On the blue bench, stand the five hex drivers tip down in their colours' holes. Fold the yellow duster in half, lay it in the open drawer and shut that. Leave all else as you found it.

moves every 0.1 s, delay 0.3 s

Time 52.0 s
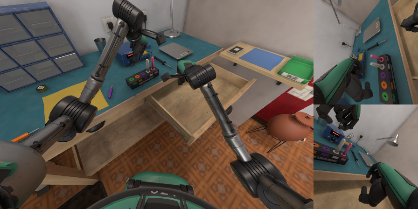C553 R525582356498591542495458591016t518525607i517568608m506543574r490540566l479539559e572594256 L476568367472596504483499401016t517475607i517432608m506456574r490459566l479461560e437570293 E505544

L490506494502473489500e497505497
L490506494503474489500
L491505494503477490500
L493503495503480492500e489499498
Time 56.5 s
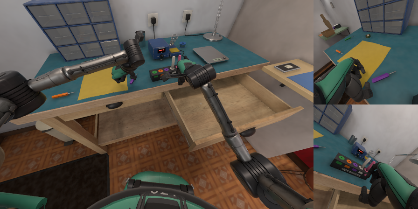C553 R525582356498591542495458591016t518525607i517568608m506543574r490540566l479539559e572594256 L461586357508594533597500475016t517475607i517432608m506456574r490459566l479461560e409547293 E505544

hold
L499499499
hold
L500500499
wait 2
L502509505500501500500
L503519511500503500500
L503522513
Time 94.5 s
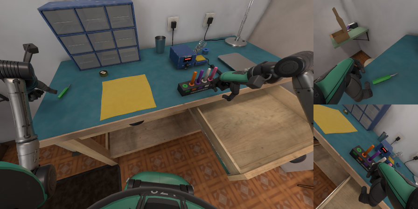C553 R566585327500600500448500585016t518525607i517568608m506543574r490540566l479539559e609578241 L376586332500594534600500498016t517474606i517431607m507456574r490460566l479461560e410594248 E505544

L504521513500505500500
L503520512500504500500
L502517508500503500500
L501514505
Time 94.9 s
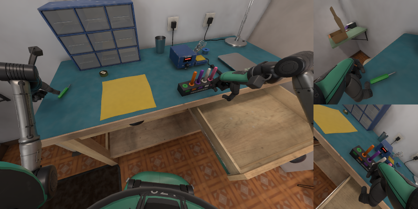C553 R566585327500600500448500585016t518525607i517568608m506543574r490540566l479539559e609578241 L377593336502594534600500493016t517474606i517431607m507456574r490460566l479461560e411595247 E505544

L501511502
L500509500
L500505500
hold
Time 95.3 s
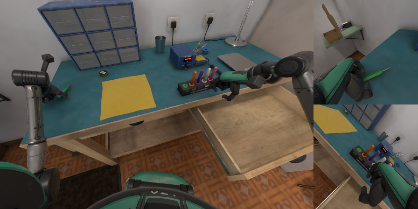C553 R566585327500600500448500585016t518525607i517568608m506543574r490540566l479539559e609578241 L378599338503594534600500490016t517474606i517431607m507456574r490460566l479461560e413596246 E505544

hold
L500500500t500495500i500505500
hold
hold
Li500505500
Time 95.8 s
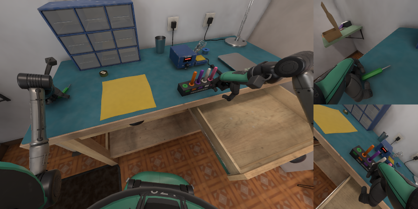C553 R566585327500600500448500585016t518525607i517568608m506543574r490540566l479539559e609578241 L378601338503594534600500490015t517474606i517431607m507456574r490460566l479461560e413597245 E505544

hold
Lt500498500i501505500
Lt500497500i501505500
Lt500497500i501505500
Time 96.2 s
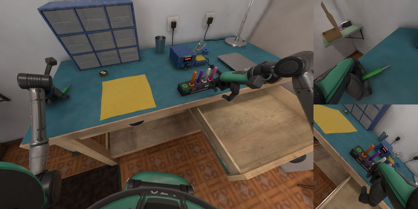C553 R566585327500600500448500585016t518525607i517568608m506543574r490540566l479539559e609578241 L378601338503594534600500490007t517470606i518438608m507456574r490460566l479461560e413597245 E505544

Lt500500499i500501499
Lt500499498i500501498m500500497r500500498l500500498
Lr500500497
Lt500497499i500503499m500500497l501500497
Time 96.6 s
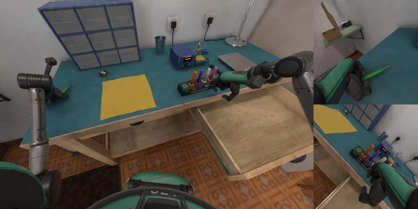C553 R566585327500600500448500585016t518525607i517568608m506543574r490540566l479539559e609578241 L378601338503594534600500490005t518469607i519441608m507456574r490460566l479461560e413597245 E505544

Lm500500497r500499497
Ll501499498
Lm500500498
L500495500
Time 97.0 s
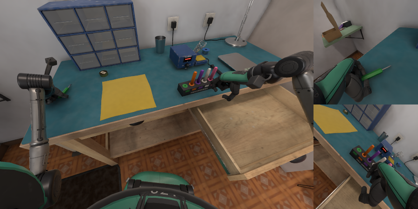C553 R566585327500600500448500585016t518525607i517568608m506543574r490540566l479539559e609578241 L378601338503594534600500490004t518468606i518441607m507456571r490460563l479461557e413597245 E505544

L500487500
L505482500499503500500e493494506
L514482501496509500500
L524485502493515501500
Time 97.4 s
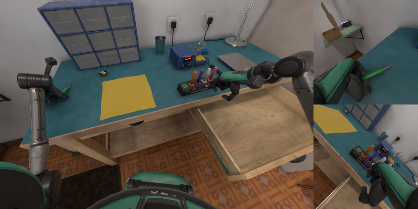C553 R566585327500600500448500585016t518525607i517568608m506543574r490540566l479539559e609578241 L378598338503594534600500491003t518467606i518441608m507456569r490459561l479460556e413596246 E505544

L533487504490521503500
L540489505488524504500
L543489505488526505500
L544489504489526506500
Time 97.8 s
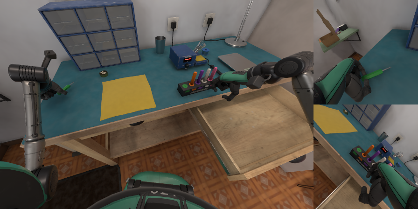C553 R566585328500600500448500585016t518525607i517568608m506543574r490540566l479539559e609578241 L386593339507596526597500475003t518467606i518441608m507456569r490459561l479460556e409594249 E505544

L544489504489526507500
L545488504490527508500
L545489504491527509500
L545489504492526510500
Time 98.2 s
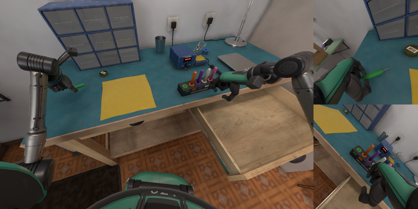C553 R566585328500600500448500585016t518525607i517568608m506543574r490540566l479539559e609578241 L406588340503600504578500437003t518467606i518441608m507456569r490459561l479460556e407590256 E505544

L545489503493526510500
L546490503494526511500
L546490502495526511500
L546489502496526512500
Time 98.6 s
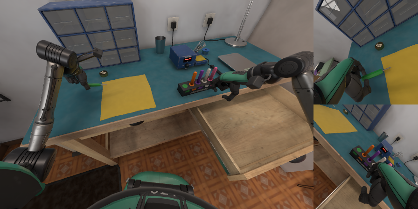C553 R566585328500600500448500585016t518525607i517568608m506543574r490540566l479539559e609578241 L424583341487599493548500412003t518467606i518441608m507456569r490459561l479460556e407585264 E505544

L546489502498527512500
L545490501499526512500
L545490500500526512500
L545490500502526512500
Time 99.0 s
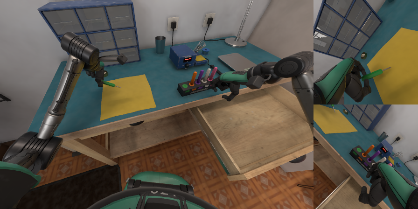C553 R566585328500600500448500585016t518525607i517568608m506543574r490540566l479539559e609578241 L441579342469595495516500401003t518467606i518441608m507456569r490459561l479460556e411581273 E505544

L545490500503526512500e510490516
L545490500504526511500
L544490500505526511500
L543490499506526511500
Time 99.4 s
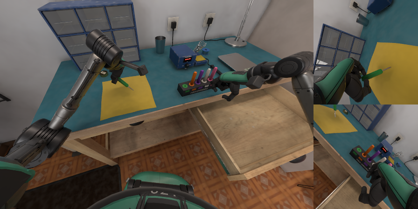C553 R566585328500600500448500585016t518525607i517568608m506543574r490540566l479539559e609578241 L461574343451586513473500404003t518467606i518441608m507456569r490459561l479460556e416577281 E505544

L543490499507527510500
L543490499508527509500
L542491499510526508500
L542491499511526507500
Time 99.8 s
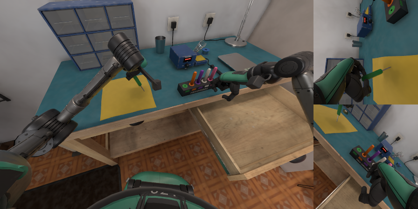C553 R566585328500600500448500585016t518525607i517568608m506543574r490540566l479539559e609578241 L478570344447577536443499418003t518467606i518441608m507456569r490459561l479460556e420574286 E505544

L542490500511527507500
L541490500511527506500
L540491500512527504500
L540491500513527503500
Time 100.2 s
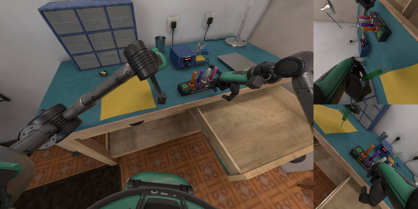C553 R566585328500600500448500585016t518525607i517568608m506543574r490540566l479539559e609578241 L496566345458563565416500446003t518467606i518441608m507456569r490459561l479460556e423572288 E505544

L539490501513526502500
L537490501512525500500t500499500i501504498r500500499l500500499
L534492502511524499500
L529493502510521499500
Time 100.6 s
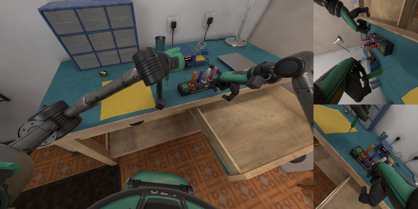C553 R566585328500600500448500585016t518525607i517568608m506543574r490540566l479539559e609578241 L514562345483548586402499481003t518467606i518441608m507456569r490459561l479460556e423570290 E505544

L524494502509517498500
L518498501506513498500
L510505501503508498500
L503508501
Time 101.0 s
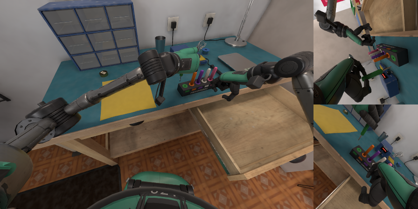C553 R566585328500600500448500585016t518525607i517568608m506543574r490540566l479539559e609578241 L529558346512534593401499513003t518467607i519442607m507456569r490459560l479460555e423568291 E505544

hold
L500501500
hold
hold
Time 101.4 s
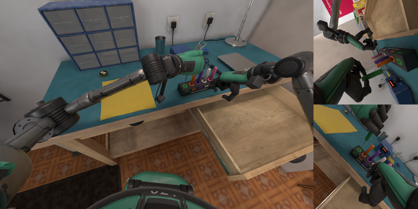C553 R566585328500600500448500585016t518525607i517568608m506543574r490540566l479539559e609578241 L533560347521530593403500522003t518467607i519442607m507456569r490459560l479460555e422568290 E505544

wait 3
L502507502497500501500
L503515503493500502500
L502515503
L501510501498500501500
L500506500
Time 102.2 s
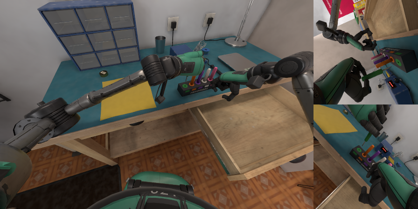C553 R566585328500600500448500585016t518525607i517568608m506543574r490540566l479539559e609578241 L534562347521533592403500522003t518467607i519442607m507456569r490459560l479460555e423568291 E505544

L500504499
L500504500
L500504500
L500503500
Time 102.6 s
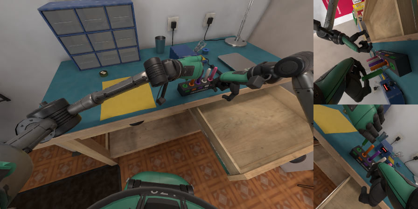C553 R566585328500600500448500585016t518525607i517568608m506543574r490540566l479539559e609578241 L534567348521536591403500522003t518467607i519442607m507456569r490459560l479460555e423569290 E505544

hold
Li500502499
hold
hold
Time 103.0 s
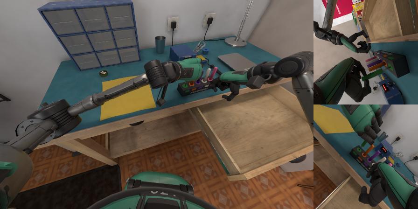C553 R566585328500600500448500585016t518525607i517568608m506543574r490540566l479539559e609578241 L534568348521536591403500522003t518467607i519442607m507456568r490459560l479460555e423570290 E505544

L500503500
L499507500
L499510499
L500510499
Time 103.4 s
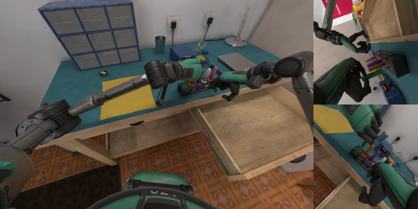C553 R566585328500600500448500585016t518525607i517568608m506543574r490540566l479539559e609578241 L534569348521536591403500522003t518467607i518442607m507456569r490459560l479460555e423570290 E505544

L500509500500500499500
L500508500
L500505500
Li500502500
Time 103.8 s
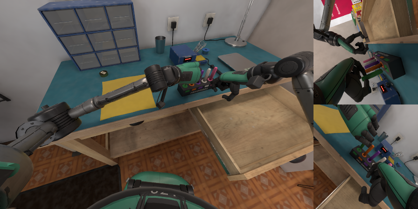C553 R566585328500600500448500585016t518525607i517568608m506543574r490540566l479539559e609578241 L534573348521536591403500522003t518467607i518442607m507456569r490459560l479460555e422572288 E505544

L500500500t500499500i500501500
Lt500501500i500499500
Lt500502500i500499499
Lt500503500i500498499
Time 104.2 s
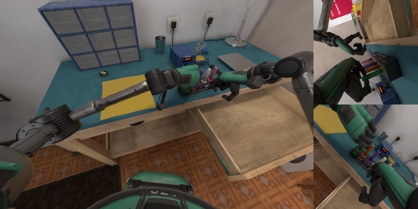C553 R566585328500600500448500585016t518525607i517568608m506543574r490540566l479539559e609578241 L534574348521536591403500522003t518467607i518442608m507456569r490459560l479460555e422573287 E505544

Lt500503501i500497500
Lt500505500i499494500m500500501r500500501l500500501
Lt500503499i499494500m500500503r500500502l500501502
Lt500501499m500500504r500501503l500501503
